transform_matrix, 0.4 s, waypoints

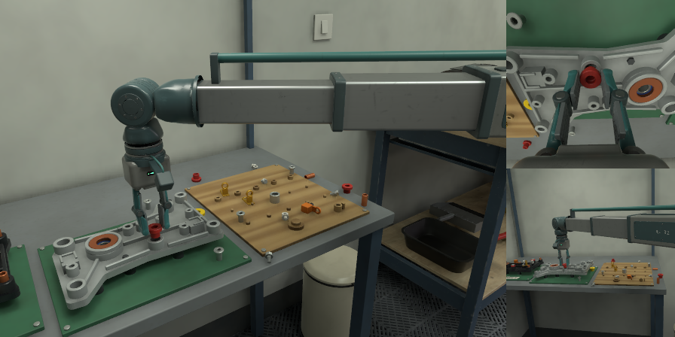R 721 -510 87, 0 0 -100, 100 1 0, 27. Base. Camera 916 139 464, -50 -78 -38, -84 55 -1
matrix: -0.008 1.000 -0.002 0.721 1.000 0.008 -0.002 -0.510 -0.002 -0.002 -1.000 0.087; gripper: 0.027
base: 0.000 0.000 0.000

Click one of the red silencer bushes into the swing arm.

matrix: -0.008 1.000 -0.002 0.721 1.000 0.008 -0.002 -0.510 -0.002 -0.002 -1.000 0.069; gripper: 0.000
base: -0.001 0.000 0.000
